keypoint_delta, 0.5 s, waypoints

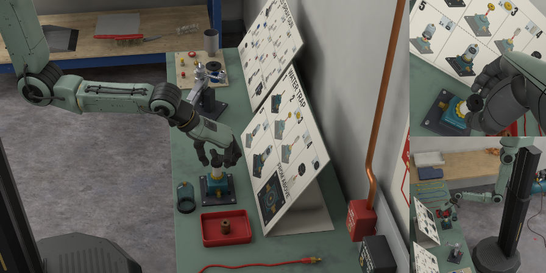R -2 1106 1201, 0 100 0, 100 0 2, 39, tips 19 27 148, 31 85 150, 7 85 149, -14 48 80. Camera 1226, -2 65 76, 100 3 0

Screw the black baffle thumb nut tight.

R501500499510500468488500534t500500500i500500500m500500500r500500500
